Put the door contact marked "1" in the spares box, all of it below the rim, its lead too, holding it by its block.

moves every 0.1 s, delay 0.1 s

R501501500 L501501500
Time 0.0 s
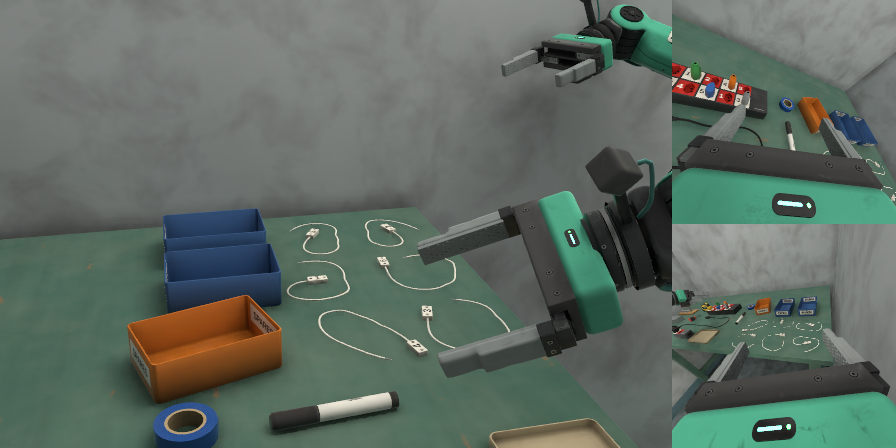C522 R578555551417524450449502586110e704570539 L518570382408538509497469595110e654557413

L500501502
L498502504500500501500
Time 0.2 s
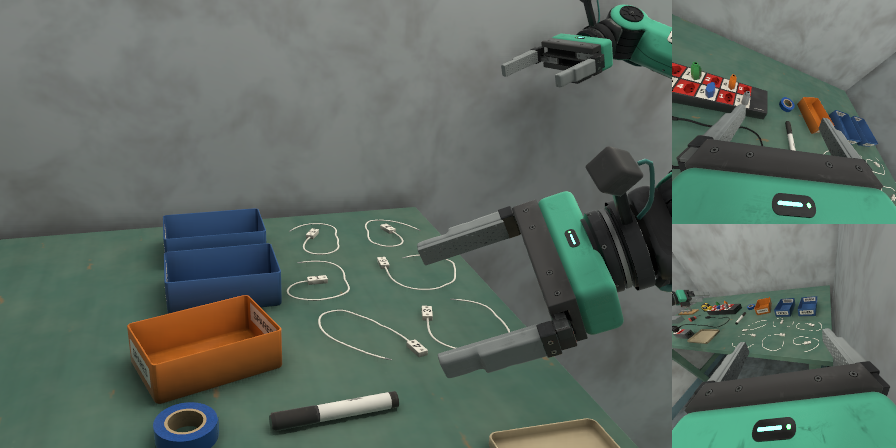C522 R578555551417524450449502586110e704570539 L518570382408538509497469595110e654557413

L498503504e501499498
Le506494488
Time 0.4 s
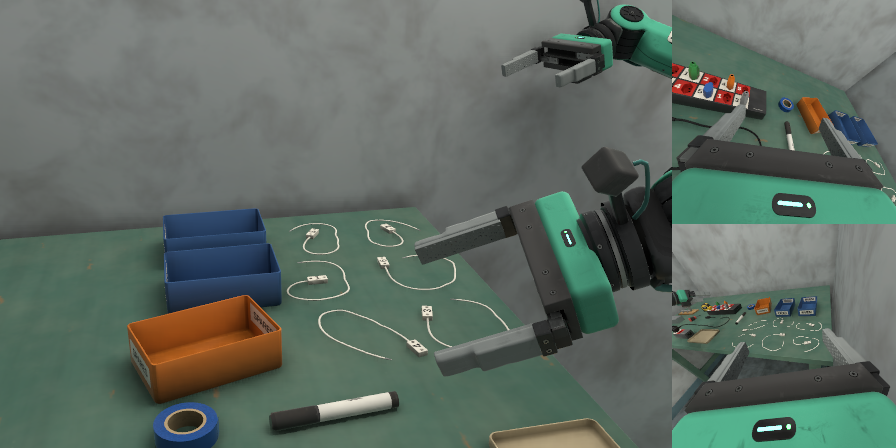C522 R578555551417524450449502586110e704570539 L517570383408537509497469595110e653557414

Le508490481
R501500499 L500501501500500501500e507491485
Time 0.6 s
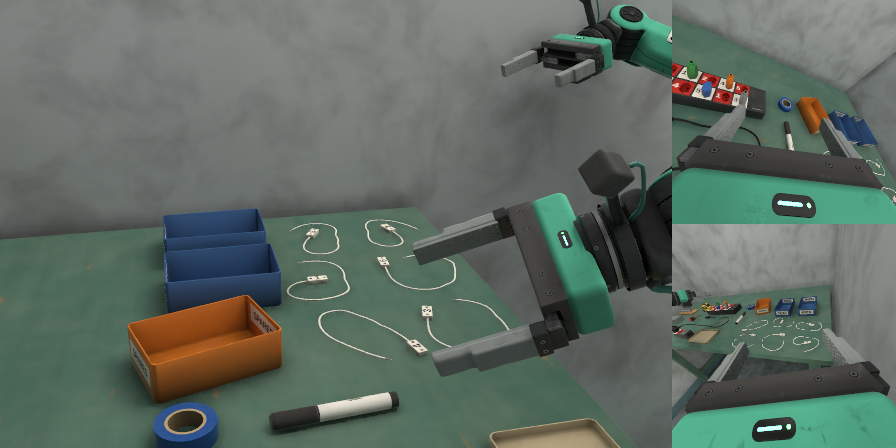C522 R578556552417524450449502586110e704570539 L517571383408537509497469595110e654556412

L497504509499499504500e500501506
L494506515499498505500e498507517
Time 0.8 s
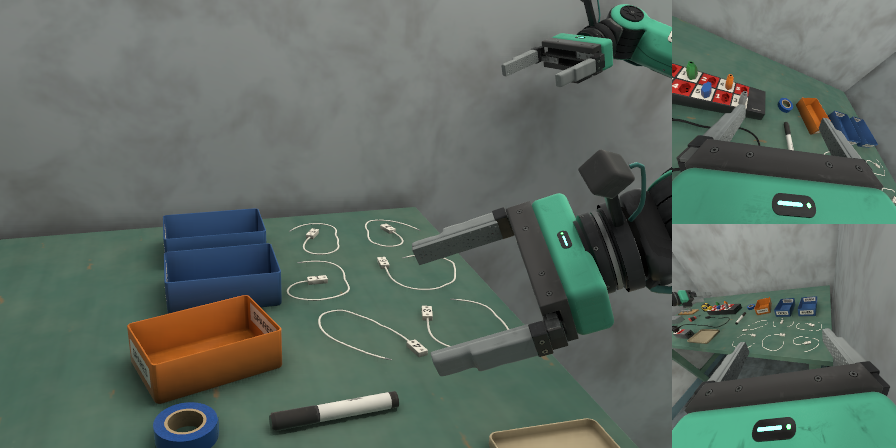C522 R578555551417524450449502586110e704570539 L517571384407536509497469595110e656554408

L495504511e501501503
L499502503500500501500e505493486
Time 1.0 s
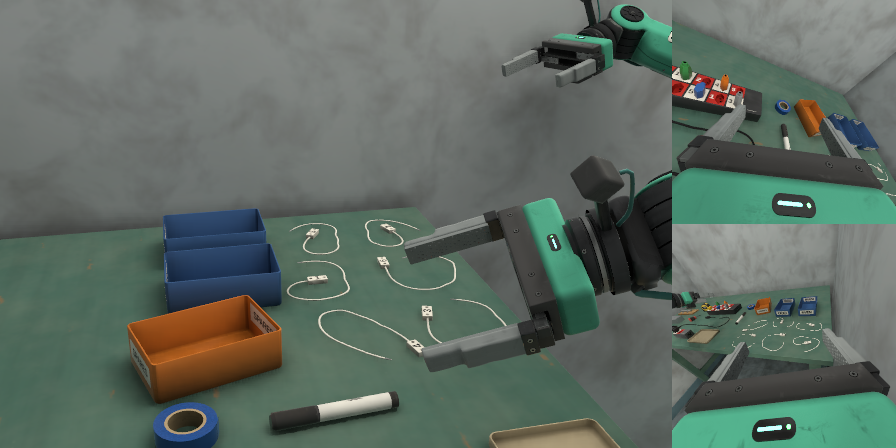C522 R578555551417524450449502586110e704570539 L515572387406533507497469595110e655556412

L501501499500500501495e506490480
L498503508500500505500e503498498
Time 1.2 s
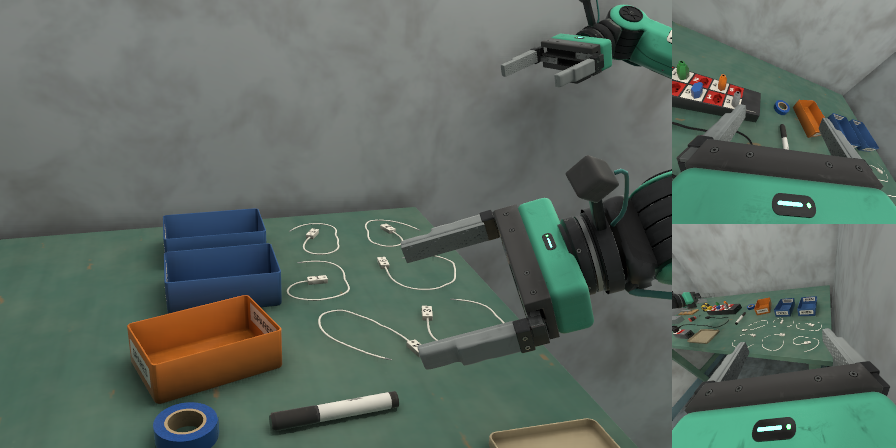C522 R578555552417524450449502586110e704570539 L515572388406533507497470595110e656554409

L494506523499499510500e501504513
L494506522499498508500e502500504
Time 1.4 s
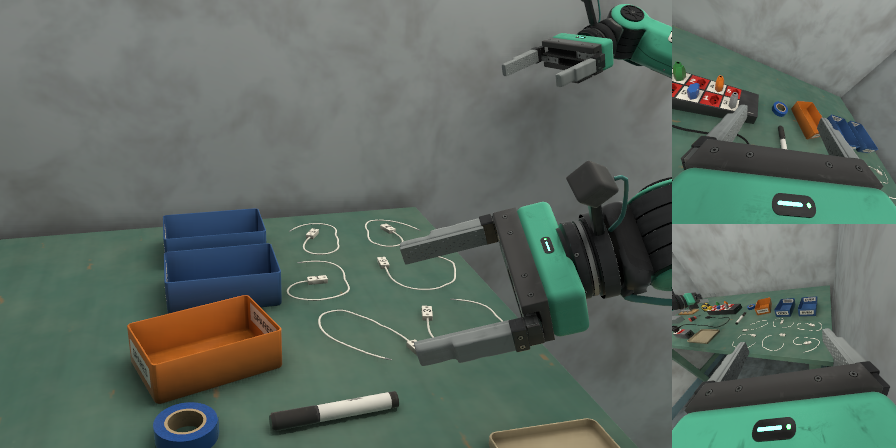C522 R578555551417524450449502586110e704570539 L514572389405530507498470595105e657554408

Le503494488
L501501500500500501492e503492481
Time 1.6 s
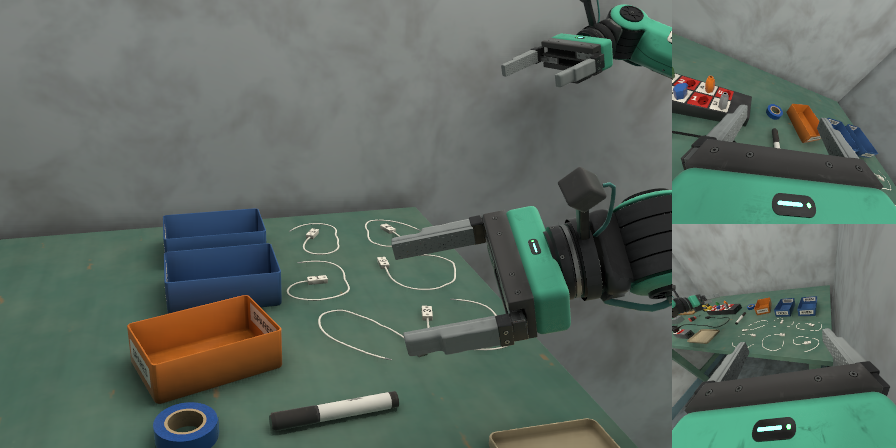C522 R578555551417524450449502586110e704570539 L513574394403523505498470595105e657554409

L499503509500500504500e502491478
L495504525499500510500e496484459
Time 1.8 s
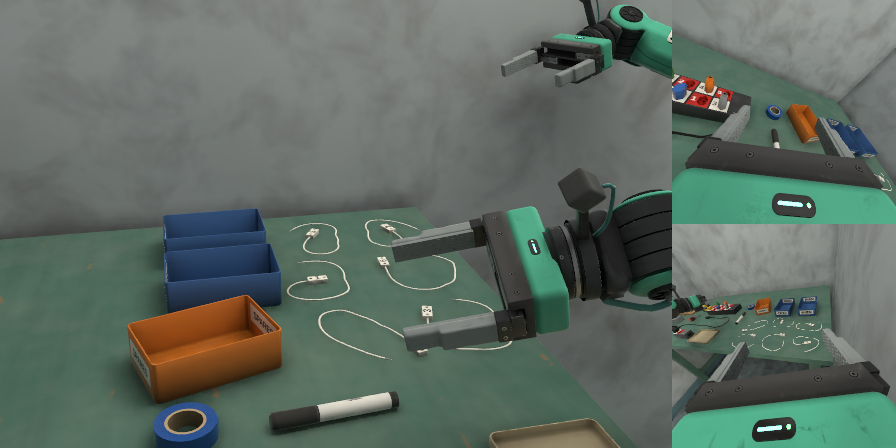C522 R578555552417524450449502586110e704570539 L513574395403523505498470595097e658552405

L494507536499500512489e485480445
L496509542499500511500e479490461
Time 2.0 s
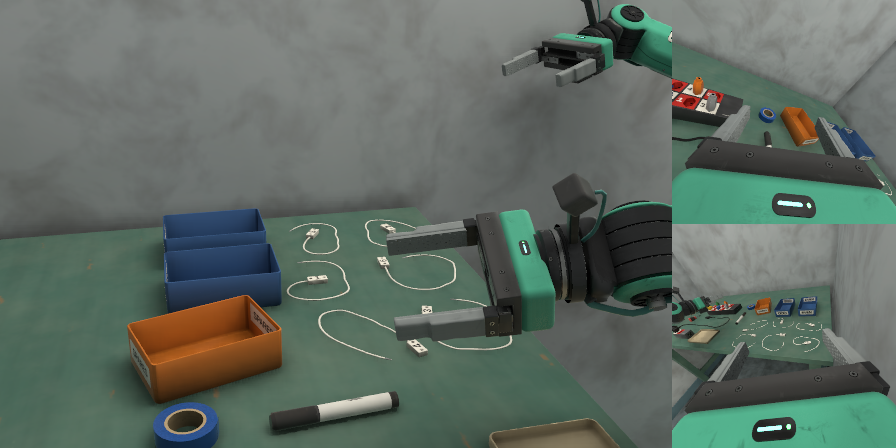C522 R578555551417524450449502586110e704570539 L511574400401516505500471596097e657549397

L497509546499500510487e481506491
L497508551500502508500e486515512
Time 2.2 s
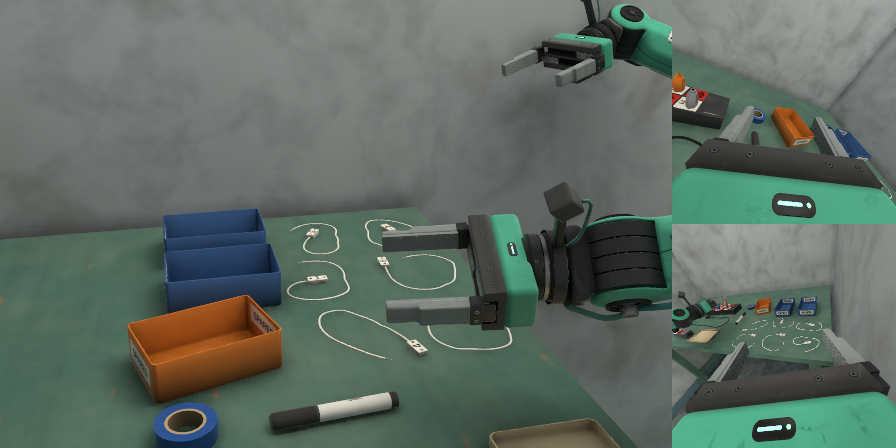C522 R578555551417524450449502586110e704570539 L510577412400505504503472596076e652546387

L498508552499503504488
L499510550499503500500
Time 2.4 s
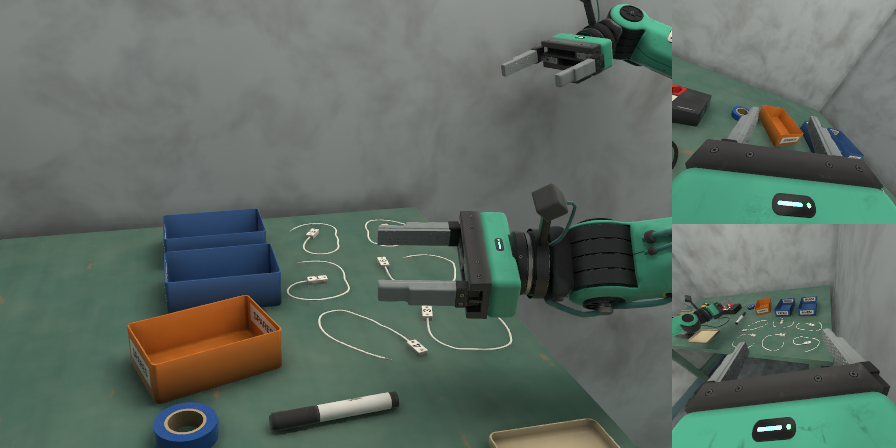C522 R578555551417524450449502586110e704570539 L510579423400500506506472596063e648550389

L499510545499503497500
L500505526e498507513
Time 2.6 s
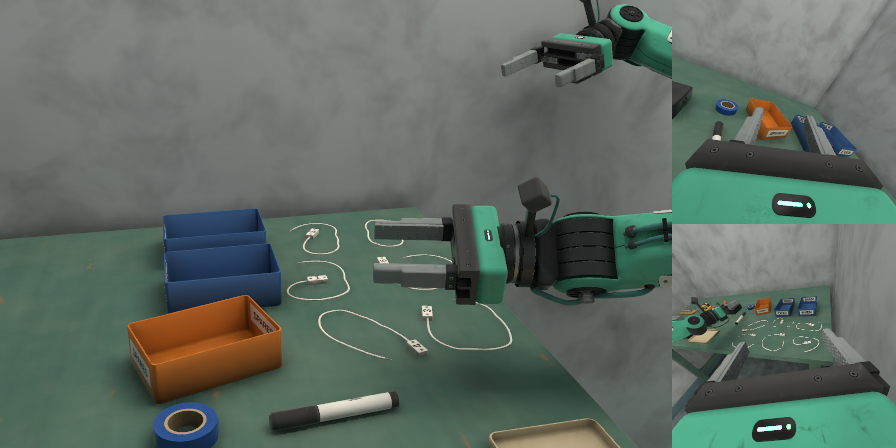C522 R578555551417524450449502586110e704570539 L509581434400501508507473596061e648554397

L501501507e492498486
L501501499500501500500e489494475
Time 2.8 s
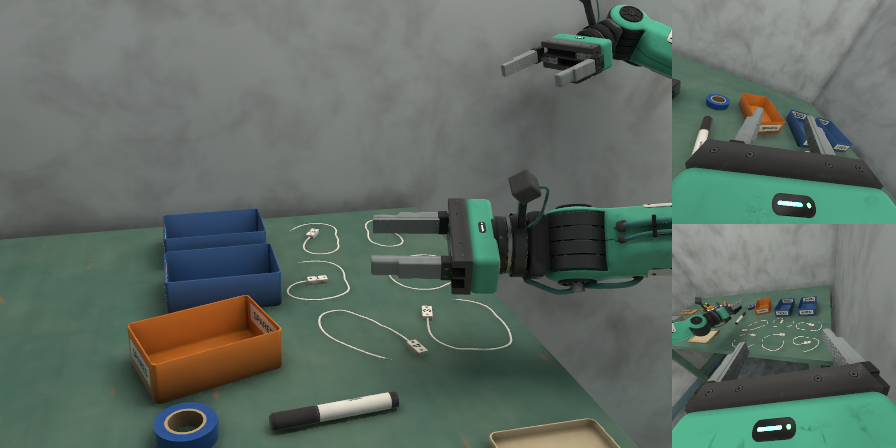C522 R578555552417524450449502586110e704570539 L509581439400503508507473596061e647556401

Le487493474
L500504508499500498489e491499491
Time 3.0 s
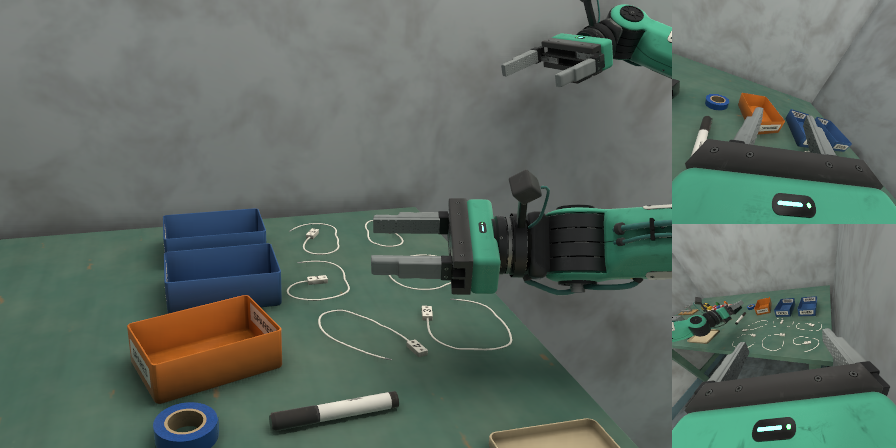C522 R578555551417524450449502586110e704570539 L509581439400503509508473596061e645555395

L499510529498500493500e503512528
L498513544497500489486e505519546
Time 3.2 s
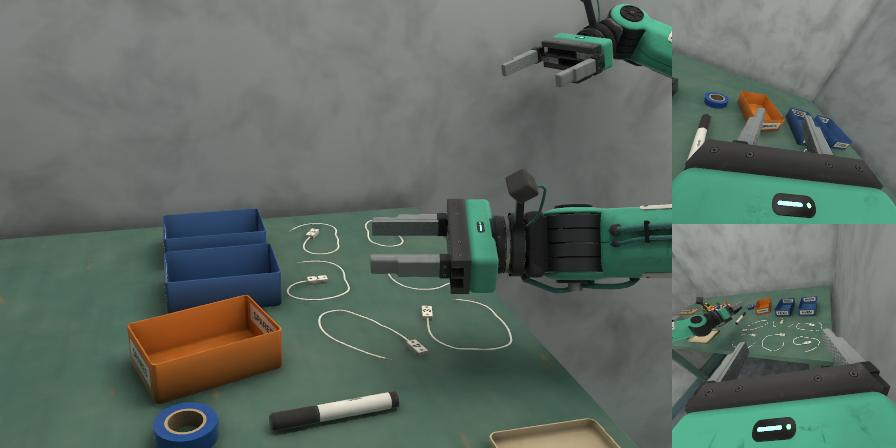C522 R578555551417524451449502586110e704570539 L509583441401505509507474596050e642554392

L497513547497500487500e495517537
L496514543496499486495e482513520
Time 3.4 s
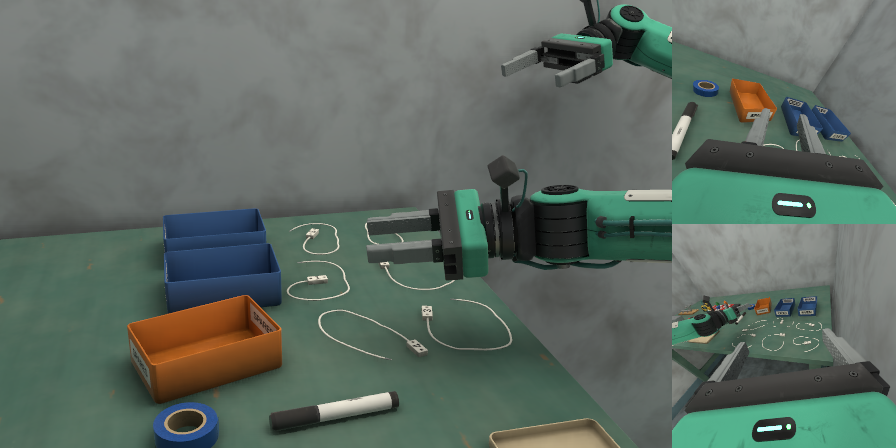C522 R578555551417524451449502586110e704570539 L509585449401512509505475597041e643558402

L496517537495497484500e472513511
L495518534495496483500
